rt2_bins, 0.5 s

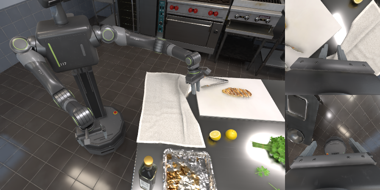R 601 8 71, 0 0 -100, 0 -100 0, 110. L 523 659 117, 35 11 -93, 31 -95 0, 30. Camera 1060 115 834, -64 23 -73, 35 94 -1

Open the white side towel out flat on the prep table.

0 128 128 128 128 128 128 0 47 168 114 110 159 177 185
